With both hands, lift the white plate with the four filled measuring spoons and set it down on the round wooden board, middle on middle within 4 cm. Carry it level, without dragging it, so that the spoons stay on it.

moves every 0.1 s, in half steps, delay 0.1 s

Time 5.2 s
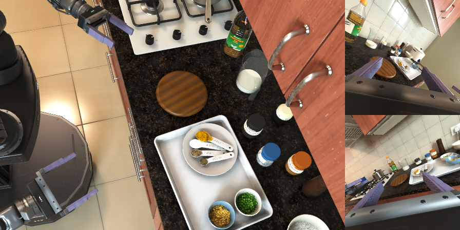C563 R462762331580507560557526422110e332727313 L481761451583507445452461422110e372690487

hold
R502500502
R506500501496498498491 L502502498500500502491
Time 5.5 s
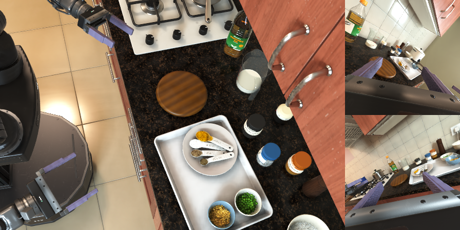C563 R462762331580507560557526422110e332727313 L481761451583507445452461422110e372690487

R516504503489494493500 L505504491499502506500
R529508505483490488492 L510506483495502509487
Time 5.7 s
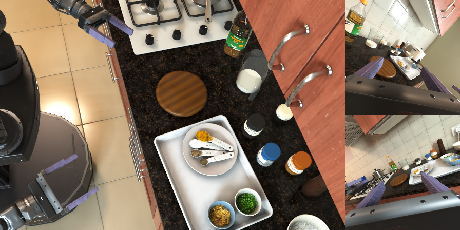C563 R463762331579507561558524422101e333727312 L481762451583508445452460422102e372690487

R539510507476488484500 L518510472493502515500
R543512504474486482491 L523514464492504519492
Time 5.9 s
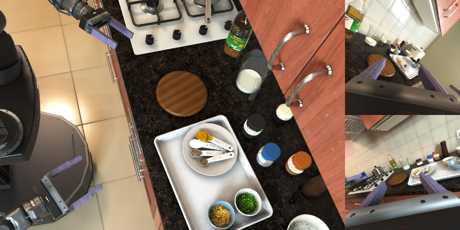C563 R466763331577508564563515423094e336729308 L482763449582510444453456423093e373690486

R545512506472484482500 L524514460492504523500
R547514508472486480491 L526516457492502525491
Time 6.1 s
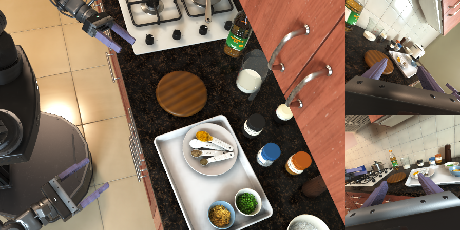C563 R471764332573509568568502426085e341731303 L485764444580515442456450425085e376690486

R545514508472486480500 L526516457492500525500
R545512506472486480492 L526516455492498525491
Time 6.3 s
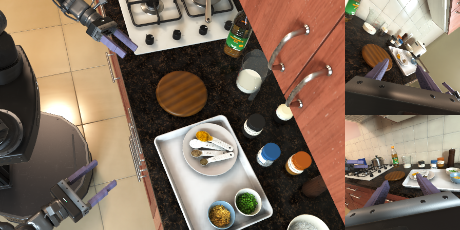C563 R477766333570511571571489431076e348733297 L488766439578521441460444427076e378690484

R545512506470486481500 L526516457492496525500
R545514506470486483491e558516473 L524516460492496525492
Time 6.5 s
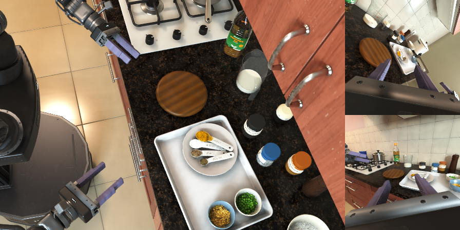C563 R480767333567513573574480435068e354735294 L491768435577525441465440428068e380690483

R545514506472486482500e560514476 L524516460492494525500
R545514506472486480491e560512480 L526518459494492525491
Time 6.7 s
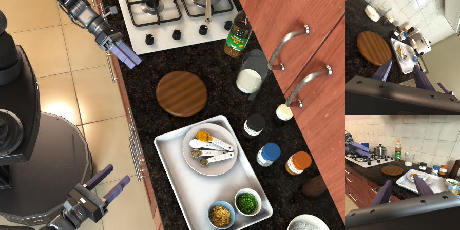C563 R487769334563517575576465445059e360736290 L494770429575532442474433430060e383690481

R545512506472484480500 L526516459494492525500
R545512506472484480492 L524514460494490525491
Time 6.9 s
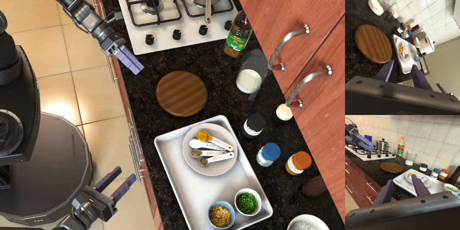C563 R492771334560521577575454454051e367738288 L498772425573538443483430431051e386690479

R545514506470486481500 L524516460496488522500
R545514506470486481491 L524514460496486522492
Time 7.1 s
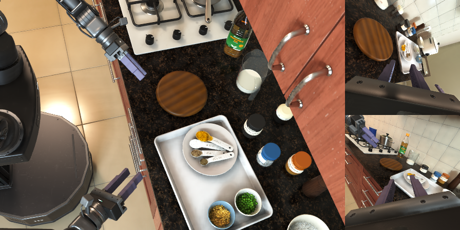C563 R497773335557524579574444464043e374739287 L501774420572543445492427432042e389690477

R545514506472486482500 L527514461496486520500
R545512506472486482491 L527516461496484520491
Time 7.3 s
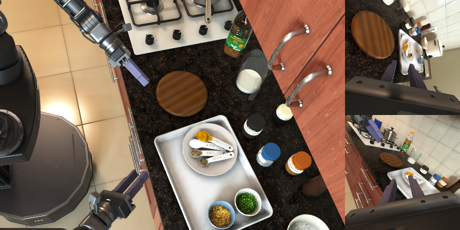C563 R503775335554529579572435475034e381739286 L504776415570549448502426433034e392691474

R545512504472486480500 L525516462496482520500
R545514504472486480491 L525514462498482518491
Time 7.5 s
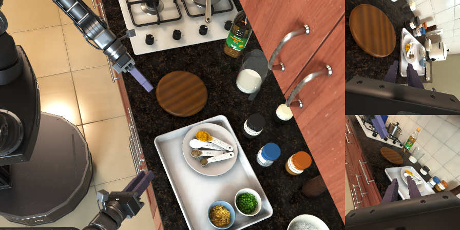C563 R508776336552534579568428486025e388740286 L507778410569553452512425435025e396692471

R545512504470486481500 L527512461497482516500
R547512504470486481500 L527512461497480516500
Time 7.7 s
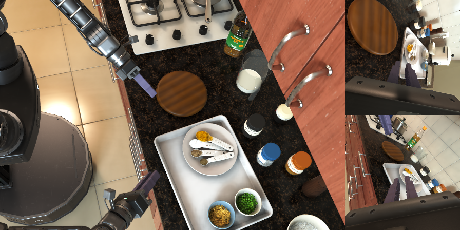C563 R513778336550538578563422498017e394740286 L510780406569558456522426437017e399693468

R547512504472486480500 L527514463497478514500
R545514504472486480500 L527514461497478512500
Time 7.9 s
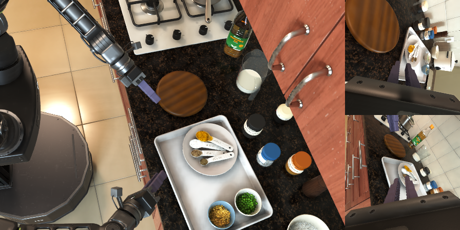C563 R517779336549542577558419507017e400740288 L513781403568561460529427439017e402694463

R545514504472486480500 L526512459497476512500
R547512504470486481500 L527512463497476512500
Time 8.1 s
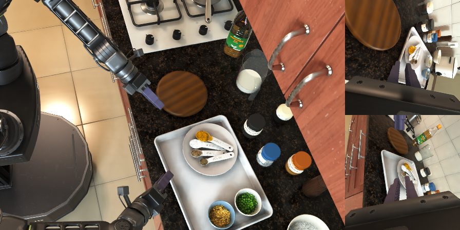C563 R524782336547547574549416522017e406741289 L517783397568565466540428443017e405696456

R546512502470484481500 L527514461497476508500
R545512504472484480500 L527518463497474506500
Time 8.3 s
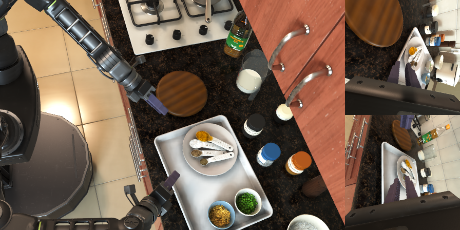C563 R529783337547552572541416534017e412742291 L520785393568568471549429448017e408698450

R546514502472486480500 L526520459497474506500
R547514504472486480500 L529522461496476504500
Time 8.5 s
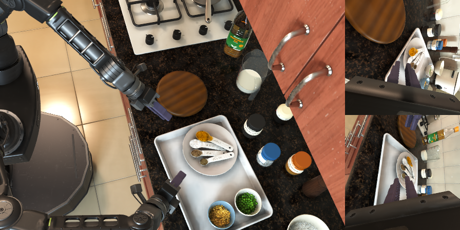C563 R535785337546556569533417545017e417743293 L523788388569569477555430455017e409701442

R547520506470486481500 L529524465496476502500
R549524506470486481500 L528524471498478502500
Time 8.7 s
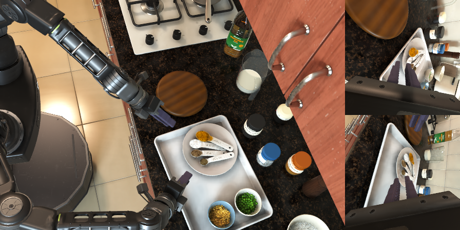C563 R540787337546560566524420556017e423744296 L527790384569570483561431461017e412705435

R547526506474488482500 L520520476498484500500
R543528506476488484500 L514516483498488498500
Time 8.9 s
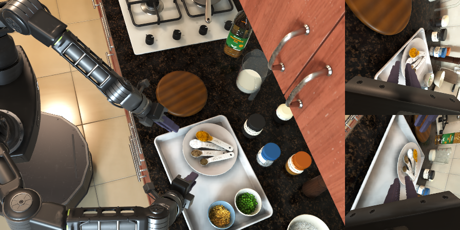C563 R546790337547563562515426565017e428745299 L530793380569571488564431466017e414710429

R531524505481490488500 L509512489498492498500
R519518506489496493500 L504508496
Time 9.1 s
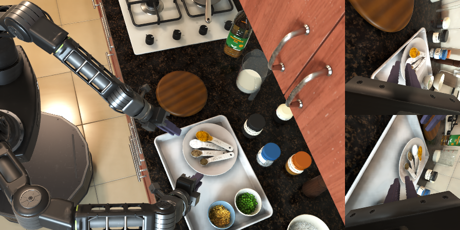C563 R551794338548565559507431572017e432747302 L531795378570571490565431469017e415713425

R508510503496500496500 L500502500
R502502504498500498500 L498500502
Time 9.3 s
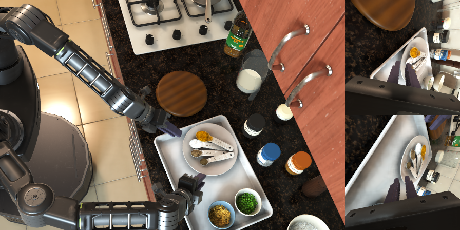C563 R552796338548566557505432574017e434748304 L532796378570570490566431470017e416715424

hold
hold
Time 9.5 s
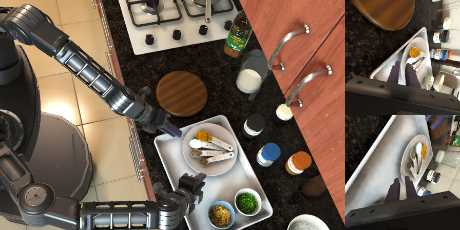C563 R553796339549566557505433574017e435748304 L532796378570570490565430470017e416715424

R498498500
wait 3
R496498502
R494496503 L494496503
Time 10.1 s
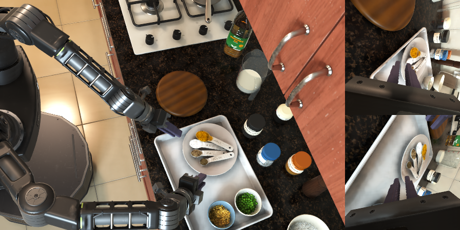C563 R553796338549566557505433574017e435748304 L532796378570570490565430470017e416715424

R494494503
hold
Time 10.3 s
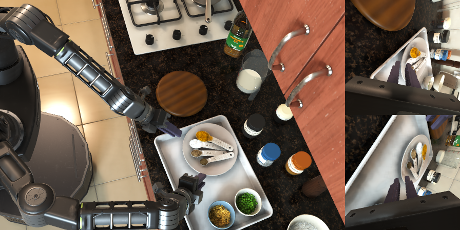C563 R553796339549566557505433574017e434748304 L532796378570570490565430470017e416715424

hold
hold
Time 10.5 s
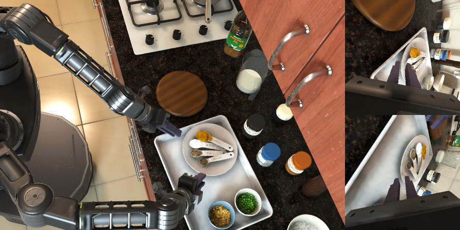C563 R552796339549566557505433574017e434748304 L532796378570570490565430470017e415715424

R501500506 L502502502
R505506510 L506506501
R513514515 L516516501
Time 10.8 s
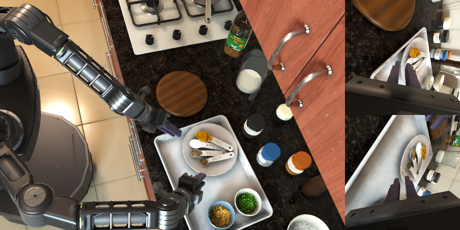C563 R553796339549566557505433574017e435748304 L532796378570570490565430470017e416715424

R518522520 L526522498
R518524524 L528526495500500500500
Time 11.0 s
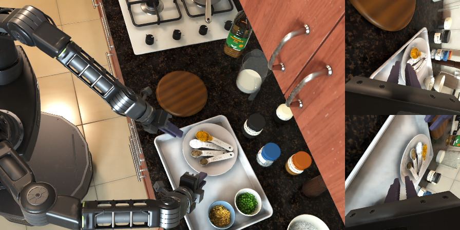C563 R554798340549566557505433574017e436749305 L534798378570570490565431470017e417717423

R516522523 L524524498
R512516519500500498500 L516518499e523532506
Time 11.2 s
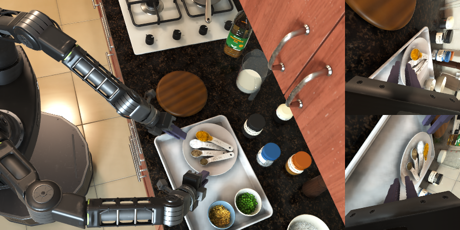C563 R557801343549566557505433574017e439751307 L537801378570571491566431470017e421722423

R507510511 L510510499e519524508
R503504508 L506504501e512516503
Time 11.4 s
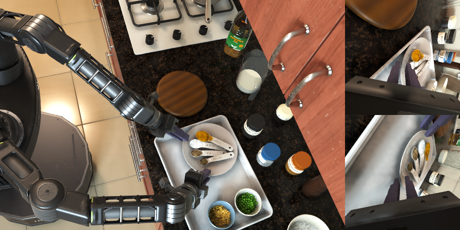C563 R558803345549566557505433574017e440753309 L539804377570571491566431470017e423725424

R500500504 L502500502e506508499
Le504506500
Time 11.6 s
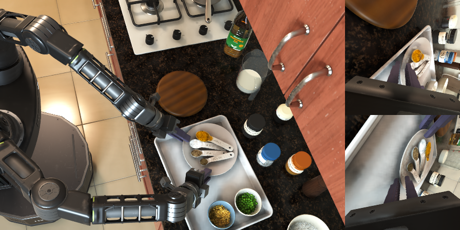C563 R559804346549566557504433574017e441753309 L540805377570571491566431470017e424726424

hold
R498498502500500500484 L498498500500500500483
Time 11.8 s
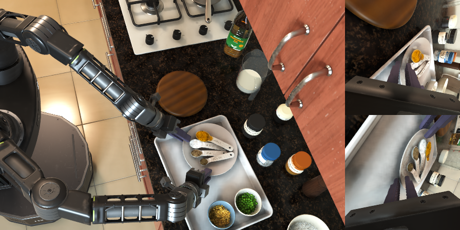C563 R559804346549566557504433574017e441753309 L541805377570571490566431470017e424726424

hold
L496500502
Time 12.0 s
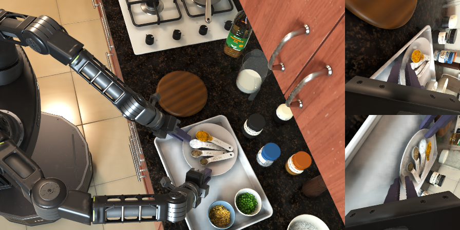C563 R559804346549566557505433574017e441754309 L541805377570571490566431470017e424727424

hold
R496496502
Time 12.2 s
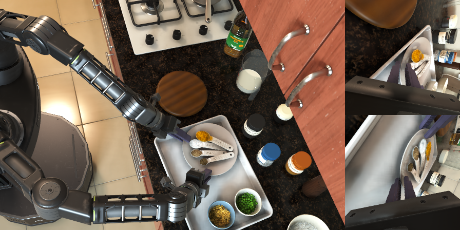C563 R559804346549566557505433574009e441754309 L541805377570571491566431470017e424727424

hold
hold
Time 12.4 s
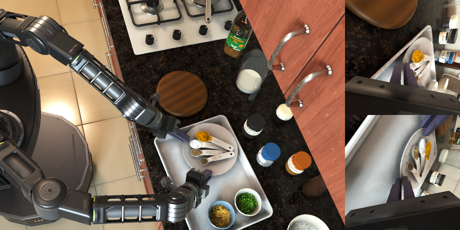C563 R559804345549566557505432574009e441754309 L541805377570571491566431470009e424727424

hold
L498496500
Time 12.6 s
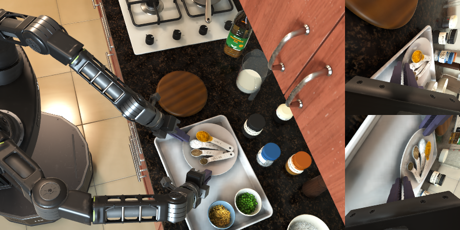C563 R559804345549566557506432573008e441754309 L541805377570570490566431471009e424726424

R496492504 L498492500
R496486504 L498486500
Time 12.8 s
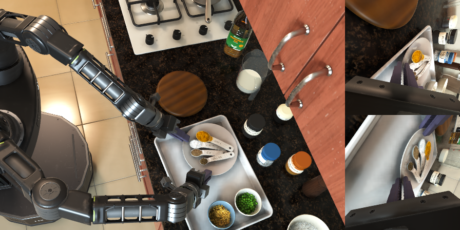C563 R559804345549566557506432573008e441754309 L541805377570570490566430471008e424726424

R496472504 L498472500
R496460504 L498458500
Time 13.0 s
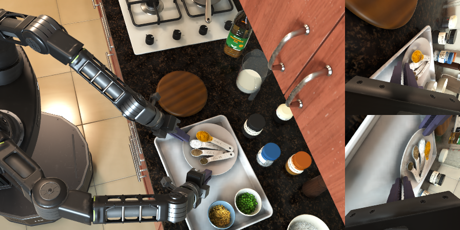C563 R559803345549566557506432573008e441753310 L541804377570571490566431471008e424726424

R495454507 L496452504
R493456511 L495456507
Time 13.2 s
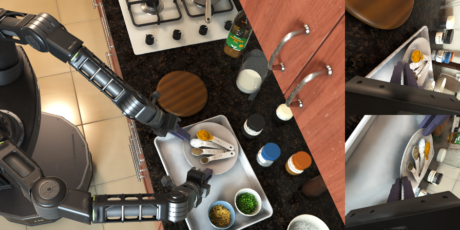C563 R559800345549566557506432573008e441751310 L541800377570571490566431471008e424724425

R493466511 L495466507
R495480511 L497480506
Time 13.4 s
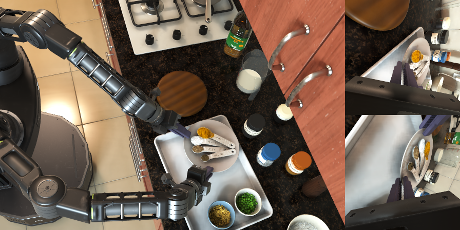C563 R559795346549566557506432573009e441749310 L540796378570571490566430471008e423722427

R497490508 L498490504
hold
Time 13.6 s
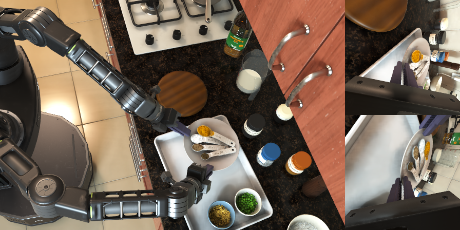C563 R559793347549566557506432573009e440748310 L540794378570571490566431471008e423721428

hold
hold
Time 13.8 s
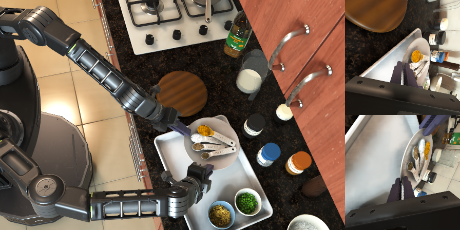C563 R559793347549566557506432573009e440748310 L540794379570571490566431471008e423721428

hold
R495494507 L496494502504500498500
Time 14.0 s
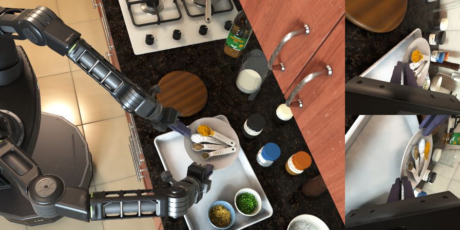C563 R559793347549566557506432573009e440748310 L540794379570571490566430471008e423721428

R491494513499498494500 L493494509
R484494528499498492500 L486494523506500495500
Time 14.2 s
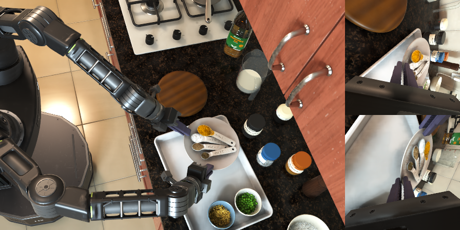C563 R559793347549566557506432573009e440748310 L540794379571570490565430471008e422721427

R478496546501498492500 L480494542505500493500
R470496567501496492500 L472496563506500495500
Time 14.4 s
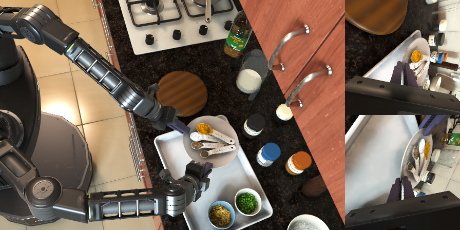C563 R558793349550565557505432573009e438747308 L539794381572569491564429470008e421718428

R461496582 L465496578506502497500
R456494592 L460496588
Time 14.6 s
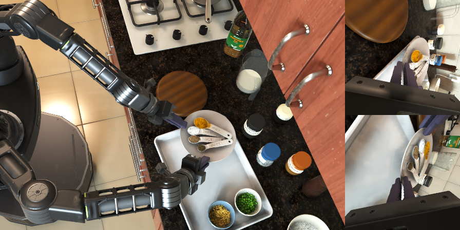C563 R555793356552563558503431572009e435745305 L536794388573568491563428470008e417713429

R455494597 L456496592
R455496599500496498500 L456496594
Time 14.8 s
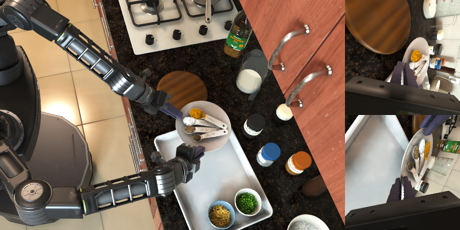C563 R551793365552563558503431572009e433742305 L532794397573567491562428469008e413707432

R455496597 L458498594
R454496595 L460498592
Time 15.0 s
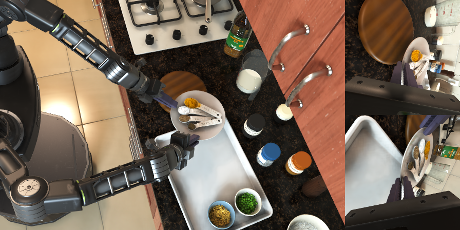C563 R548793373552563558503431572009e433737306 L529793405573567491562428469008e409702435

R456496592 L460500590504498500500
R459500584 L463504580
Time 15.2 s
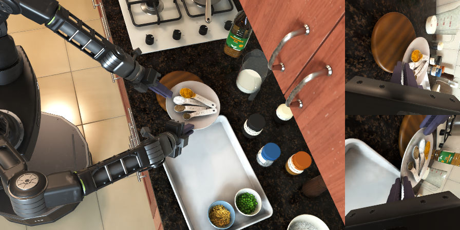C563 R542793386553562558503430572009e433732308 L523793417573567491562428469008e405699438

R466506569e510478525 L470510567
R474512551e511498513 L480514548
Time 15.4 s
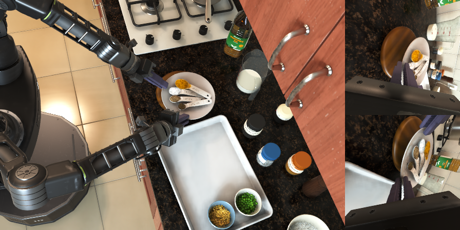C563 R538794395552562558503430572009e433728312 L519794426573567491562428470008e402697438

R483516534e512510505 L487518531
R490516519e510514499 L493518515
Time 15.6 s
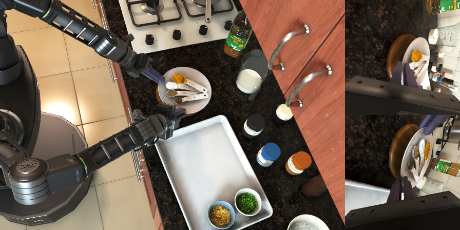C563 R536795399552562558503430572009e434727314 L517795431573567491562428470008e401696437

R493514509e508516497 L497518506
R494510505e506516495 L498514502
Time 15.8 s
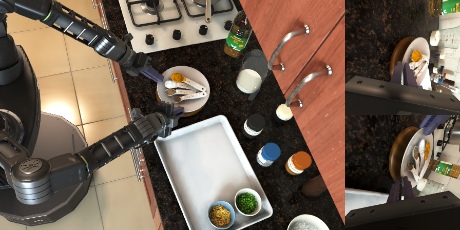C563 R535797402552562558503430572009e435728314 L516797434574567491562428470008e401697434

R494506505e503516494 L498508500
R494502505e503514494 L500504500
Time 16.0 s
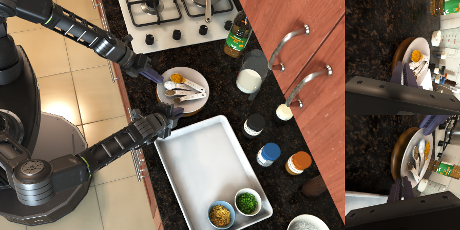C563 R535799402552562558503430572008e436729313 L516800434574567492562428470008e402699432

Re504512496
hold
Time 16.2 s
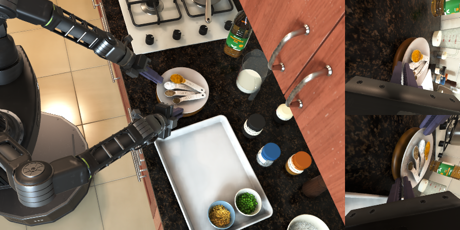C563 R535800402552562558503430572008e436730313 L516800434574567492562428470008e402699432

hold
hold
